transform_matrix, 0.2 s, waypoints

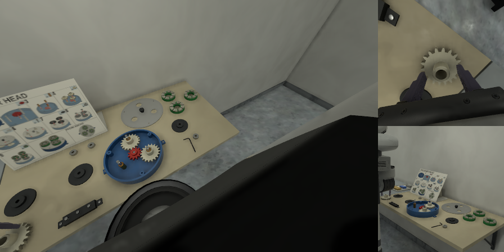R 486 529 44, 0 0 -100, -78 62 0, 66. Base. Camera 236 -35 603, 54 -29 -79, -47 -88 0
matrix: -0.624 -0.781 0.002 0.486 -0.781 0.624 0.005 0.529 -0.005 0.002 -1.000 0.044; gripper: 0.066
base: 0.000 0.000 0.000

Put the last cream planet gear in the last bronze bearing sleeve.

matrix: -0.624 -0.781 0.002 0.486 -0.781 0.624 0.005 0.529 -0.006 0.001 -1.000 0.036
